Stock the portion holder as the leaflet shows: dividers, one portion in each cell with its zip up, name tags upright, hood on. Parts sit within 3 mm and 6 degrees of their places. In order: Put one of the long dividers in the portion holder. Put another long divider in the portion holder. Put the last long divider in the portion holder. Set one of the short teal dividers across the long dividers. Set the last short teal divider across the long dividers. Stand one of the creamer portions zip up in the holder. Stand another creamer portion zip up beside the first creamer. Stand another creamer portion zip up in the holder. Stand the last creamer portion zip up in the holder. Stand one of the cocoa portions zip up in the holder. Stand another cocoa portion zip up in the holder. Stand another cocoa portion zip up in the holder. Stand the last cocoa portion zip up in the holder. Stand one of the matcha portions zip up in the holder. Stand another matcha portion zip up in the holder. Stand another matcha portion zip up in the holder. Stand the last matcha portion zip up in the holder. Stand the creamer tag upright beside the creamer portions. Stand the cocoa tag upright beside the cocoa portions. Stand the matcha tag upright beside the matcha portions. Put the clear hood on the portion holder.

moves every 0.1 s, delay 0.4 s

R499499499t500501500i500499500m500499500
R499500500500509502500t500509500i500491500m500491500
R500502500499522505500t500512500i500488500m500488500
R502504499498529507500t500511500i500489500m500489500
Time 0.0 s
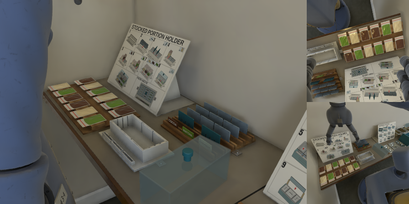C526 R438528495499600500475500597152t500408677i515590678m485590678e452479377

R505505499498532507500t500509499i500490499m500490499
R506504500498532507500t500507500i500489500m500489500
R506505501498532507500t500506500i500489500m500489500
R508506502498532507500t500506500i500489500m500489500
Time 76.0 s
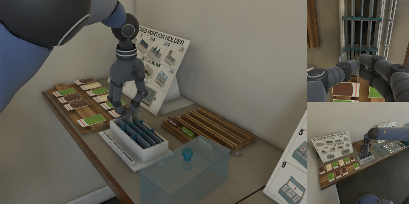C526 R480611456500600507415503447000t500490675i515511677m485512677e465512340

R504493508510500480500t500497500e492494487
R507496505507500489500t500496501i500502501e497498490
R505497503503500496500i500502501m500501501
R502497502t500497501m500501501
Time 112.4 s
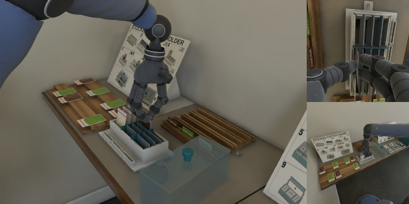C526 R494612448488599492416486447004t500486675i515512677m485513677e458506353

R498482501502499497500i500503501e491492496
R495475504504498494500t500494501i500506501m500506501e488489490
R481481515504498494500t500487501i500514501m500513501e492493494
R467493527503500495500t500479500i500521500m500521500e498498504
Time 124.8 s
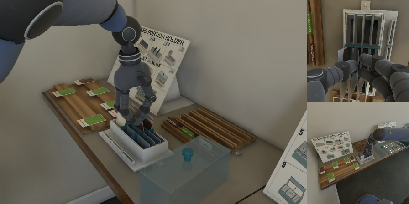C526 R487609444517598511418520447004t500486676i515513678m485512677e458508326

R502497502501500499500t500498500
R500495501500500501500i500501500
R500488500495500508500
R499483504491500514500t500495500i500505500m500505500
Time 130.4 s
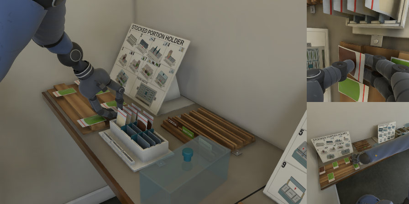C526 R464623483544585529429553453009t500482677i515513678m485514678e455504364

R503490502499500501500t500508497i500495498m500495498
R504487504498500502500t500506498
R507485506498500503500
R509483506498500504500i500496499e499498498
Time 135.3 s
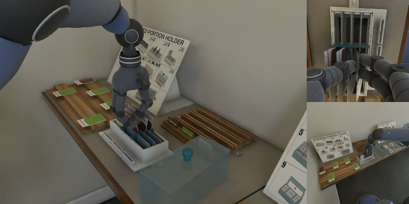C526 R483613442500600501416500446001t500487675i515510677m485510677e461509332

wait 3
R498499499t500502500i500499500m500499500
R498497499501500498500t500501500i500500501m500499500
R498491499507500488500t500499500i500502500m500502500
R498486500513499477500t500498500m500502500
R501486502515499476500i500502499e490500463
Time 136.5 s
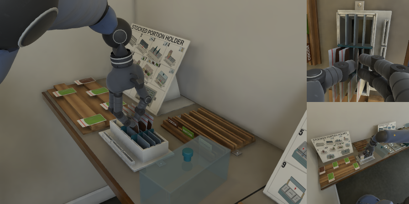C526 R484609442521597514419525447004t500485676i515511677m485512677e457508320

R500495501500500501500i500503501e501501499
R500489500495500507500
R499483504491500514500t500495500i500505500m500504500
R490485521493500513500t500487500i500513500m500512500
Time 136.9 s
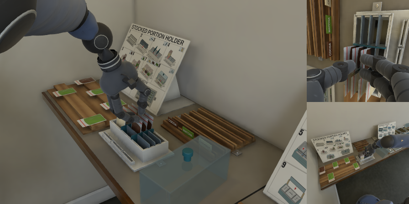C526 R487607444534592522423540450008t500484676i515514677m485514677e456508318

R480491537497499508500t500480500i500520500m500520500e502494540
R474496544499499506500t500475500i500525500m500526500e502495541
R473498545500500506500t500475500i500525500m500526500e503498541
R475500545500500505500e504501540
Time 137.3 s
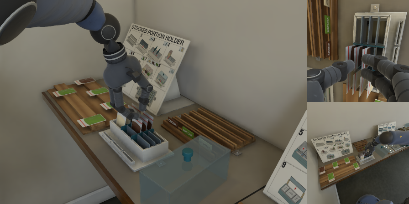C526 R487603446522597515419526448015t500480677i515518678m485518678e456506326

R475503544500500505500e505503539
R475504543501500504500e504504538
R476504541e502504537
R476505540501499501500e500504537
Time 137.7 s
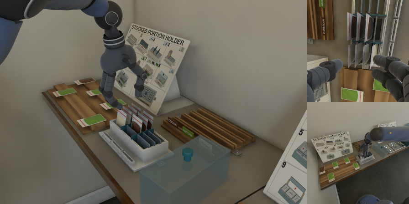C526 R476602464512598513417517447071t500452677i515545678m485546678e456504345

R476506540e499505538
R476507540501500501500e498506538
R476507540501500501500e497506538
R477507540500500501500e496507539
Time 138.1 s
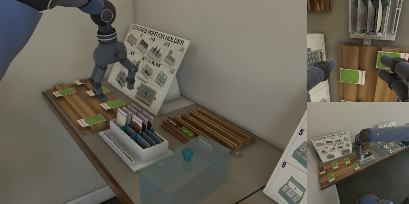C526 R465604483508599513416514447082t500447677i515551678m485551678e455504362

R477506540500500501500e495508539
R476506540501500501500e494508538
R476507540501500501500e492508538
R476506540501499501500e490509538
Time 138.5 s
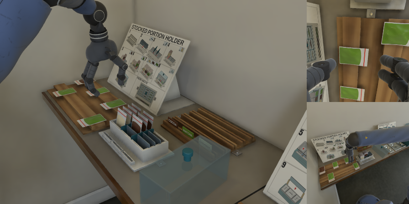C526 R455607500506599513416512446082t500447677i515551678m485552678e452506380

R476506540501499501500e489511538
R477507540501500501500e488512539
R477507540e487512539
R476506540501500501500e485512539
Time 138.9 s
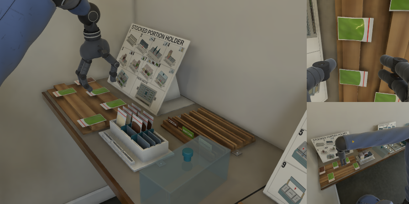C526 R445611518505599513416511446082t500447677i515551678m485552678e447509397

R476507540
R476507540501500501500
R477507540
R477507540501500501500
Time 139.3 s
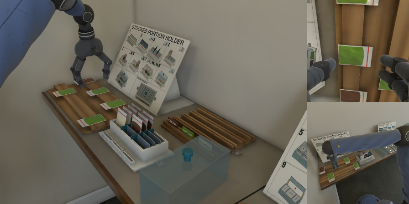C526 R435614535503599513416509446082t500447677i515551678m485552678e440513414

R478506537
R486503522
R495500507
R500498499501500500500
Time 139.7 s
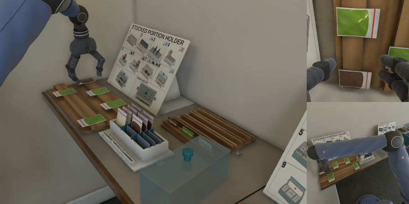C526 R425617553501599513416508446082t500447677i515551678m485552678e431519431

hold
R499500499500500500500
R498507501498500499500
R497514502497499499500
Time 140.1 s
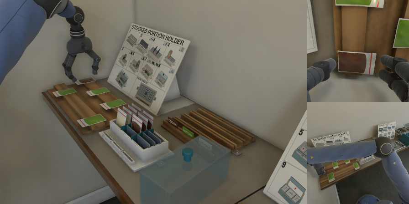C526 R420619561501599513416508446082t500447677i515551678m485552678e427522436

R496515502
R498511500499500500500
R499506499
R499503499i500499500m500499500
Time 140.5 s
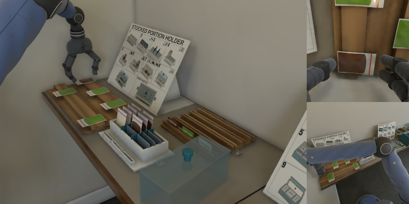C526 R419621561501599511416507446082t500447677i515551678m485552678e425523439

R500501500t500504500i500497500m500497500
R501500500500500499500t500506500i500496500m500496500
R501499501i500496500e497499501
R501499501501500499500t500506499i500496500m500496500
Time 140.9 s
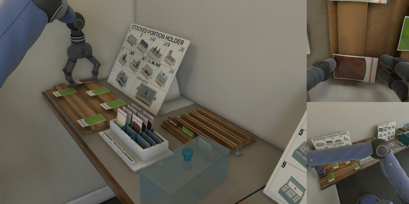C526 R419626561501600510416506446083t500446677i515551678m485552678e426525440

R502499500t500506499i500496500m500496500
R502499500t500505500i500496500m500495500
R502498501501500499500t500505500i500496500m500496500
R501498501501500498500t500505500i500495500m500495500
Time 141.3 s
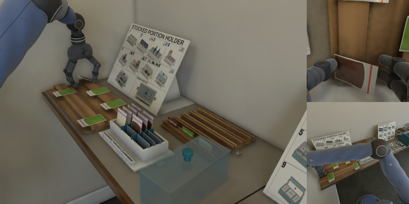C526 R420626562502599510416507445075t500450677i515548678m485548678e425524440

R501498501502500497500t500504500i500495500m500496500
R500497500504501495500t500505500i500495500m500495500
R498495497508502488500t500506499i500494499m500494499
R494492494511502482500t500504500i500495500m500495500
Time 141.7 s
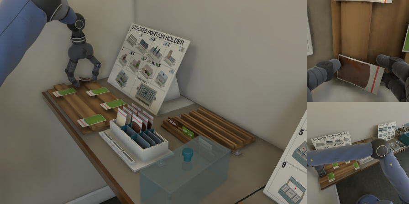C526 R421626563503599511417509446065t500456676i515543678m485543678e425524440

R490491493512501481500t500504500i500496500m500495500
R491493493512501482500t500503501i500496501m500496501
R492496494510501484500t500504501i500496501m500496501e489490496
R493497496508501487500t500504500i500496500m500495500e495499502
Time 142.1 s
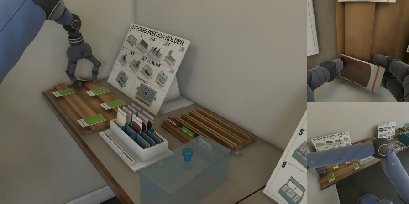C526 R421625562516597519418524448053t500462676i515537677m485538678e424519436

R495500497505501493500t500505500i500495500m500494500e499503503
R496501498t500505500i500495500m500494500e500503503
R497501498t500505500i500495500m500495500e500502503
R497501498t500505500i500495500m500494500e500502502
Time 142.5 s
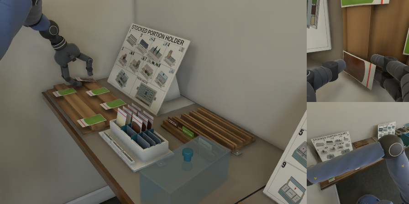C526 R418622560540585534427552456044t500466677i515532678m485533678e419514433

R497501498t500505500i500495500m500494500e500502502
R496501498t500505500i500495500m500494500e501502502
R496500497t500505500i500495500m500494500e501502502
R497501497t500505500i500495500m500494500
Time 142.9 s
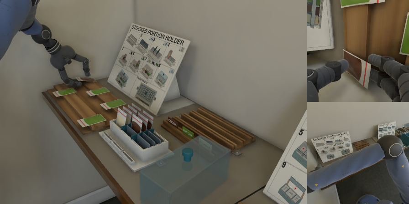C526 R417623560543582536429556458032t500472676i515527678m485526678e419514433

R497501498t500505500i500495500m500494500
R497500498t500505500i500495500m500494500
Rt500505500i500495500m500494500
R499498499t500505500i500495500m500494500
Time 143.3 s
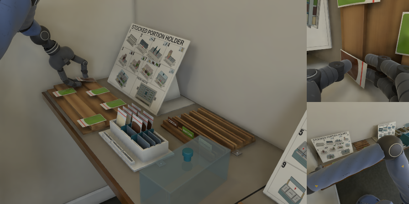C526 R415624559543583536429556458020t500478676i515521678m485520678e419514434

Rt500499500i500494500m500499499
R500497500499500500500t500502499i500498499m500497498
R501494500t500506497i500498498m500495497
R501492501499500501500t500509497i500497498m500493498
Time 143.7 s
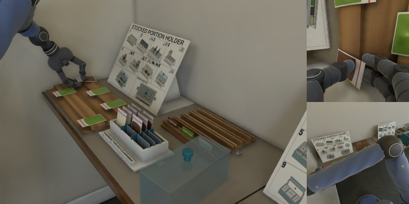C526 R415624558543583537429556458010t500483677i515516678m485514679e419514434

R502490501499500502500t500509497
R504487502499500502500m500494498
R507484504499500502500i500496499m500494498
R509482506498500503500i500495498
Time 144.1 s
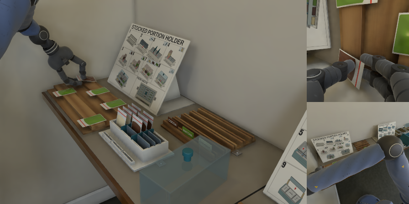C526 R415623558543583536428555457006t500484676i515513678m485512678e419513433

R506476504496499507500
R502471502494499510500
R500479500496499507500t500505498i500497499
hold
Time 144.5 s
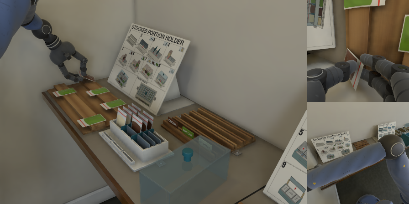C526 R417618560540585534427552456000t500488675i515512677m485509677e420513432

hold
hold
hold
hold
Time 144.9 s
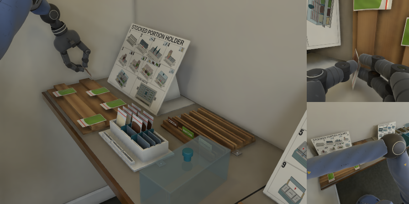C526 R419609561531591529422541452000t500488675i515511677m485508677e421513431

R500499499
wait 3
R509494478499499502500e513493482
R519489458498498503500e527487463
R525485449498498503500
R524487450497498504500
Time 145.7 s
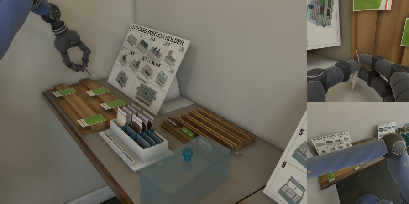C526 R419609561531591529422542452000t500488675i515511677m485508677e421513431

R523488451497498504500
R523487451497498504500e527493454
R523487451497498504500e523493454
R523487451496498504500
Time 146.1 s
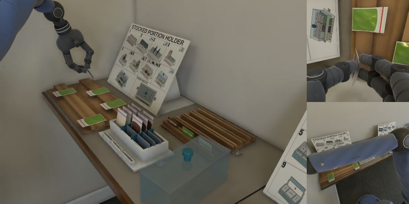C526 R427605544527592528422538450000t500488675i515511677m485508677e434507413

R523488452496498503500
R523488452497498503500
R523487452497497504500e516498454
R523487452497497504500
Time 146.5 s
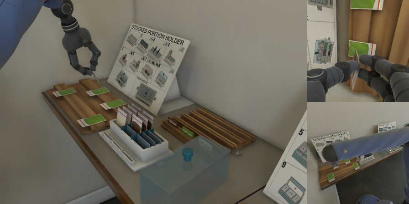C526 R437600523521594525422532446000t500488675i515511677m485508677e445504392

R522487452497498503500
R522488452496498503500
R523488452496498504500e506500458
R523489452496498504500e505501457
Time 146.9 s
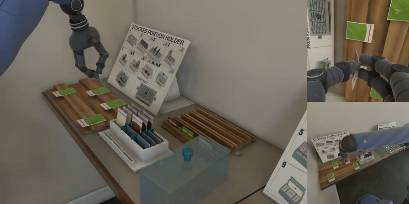C526 R448596502515596522423526442000t500488675i515511677m485508677e452503371

R522491452497497504500e505503459
R523495452496497504500
R523497452496497504500e502504464
R523499452496497505500e491495465
